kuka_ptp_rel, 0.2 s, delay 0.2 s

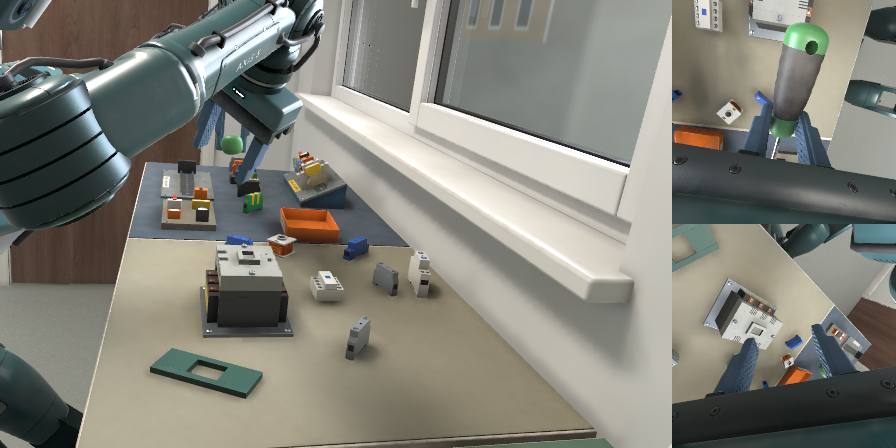R joints 113 46 -81 98 138 -94 8, 372 -119 251, -25 47 -85, -76 44 47, 60. L joints 118 41 -85 106 121 -99 -20, 382 129 219, -1 -12 -99, -100 0 1, 26. Torso joints 243. Base. Camera 377 -850 402, 19 94 -29, 98 -16 12

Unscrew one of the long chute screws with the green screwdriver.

R: PTP_REL {A1 2.83, A2 0.33, A3 -0.90, A4 0.94, A5 0.49, A6 4.54, A7 13.66}
L: PTP_REL {A1 -1.49, A2 -0.09, A3 1.01, A4 0.86, A5 1.01, A6 6.83, A7 0.66}
L: GRIP(0.1)
